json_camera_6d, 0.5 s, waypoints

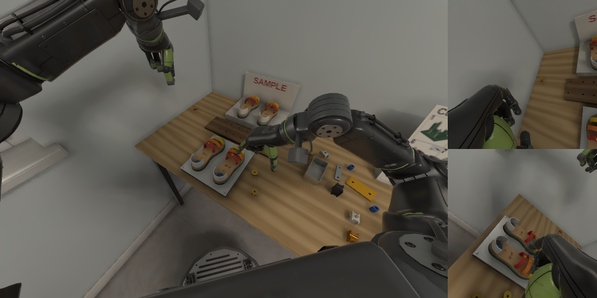R 95 32 454, -1 65 76, -84 -42 34, 71, tips 15 -12 123, 15 105 124, 6 44 74, -10 40 66, -22 39 60. L -154 -205 450, 0 66 75, 19 74 -65, 16, tips 17 -25 106, 17 -69 107, 6 -44 74, -10 -40 66, -21 -39 59. Base. Head -11 49. Camera 535, 0 -66 -75
{"right": {"position": [0.095, 0.032, 0.454], "rotation": [-0.542, 0.633, -0.553, -0.840, -0.419, 0.345], "gripper": 0.071, "thumb": [0.015, -0.012, 0.123], "index": [0.015, 0.105, 0.124], "middle": [0.006, 0.044, 0.074], "ring": [-0.010, 0.040, 0.066], "little": [-0.022, 0.039, 0.060]}, "left": {"position": [-0.154, -0.205, 0.450], "rotation": [0.981, -0.143, 0.131, 0.194, 0.738, -0.647], "gripper": 0.016, "thumb": [0.017, -0.025, 0.106], "index": [0.017, -0.069, 0.107], "middle": [0.006, -0.044, 0.074], "ring": [-0.010, -0.040, 0.066], "little": [-0.021, -0.039, 0.059]}, "base": [0.000, 0.000, 0.000], "head": [-0.198, 0.851]}

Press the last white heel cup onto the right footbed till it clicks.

{"done": true}
